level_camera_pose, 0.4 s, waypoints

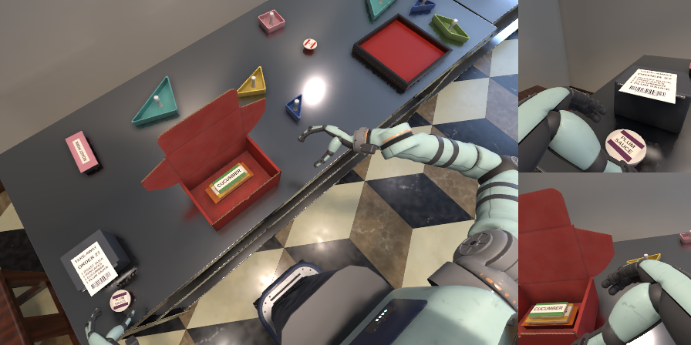R 126 637 326, -74 57 -34, -42 0 91, 69, tips 12 -2 105, 18 80 105, 3 80 105. L -373 774 -62, -5 69 72, 100 9 -1, 70, tips 13 2 105, 18 -81 105, 3 -80 105. Base. Camera 826, -1 92 38, 100 1 0
R531659332426557466458500591069t500500500i500500500m500500500 L407694235495569572600509499070t500500500i500500500m500500500 B500500500

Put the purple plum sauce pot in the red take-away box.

R532659332426557466458500591070m500501500 L405701240495569572600509499070t500501500 B499500500
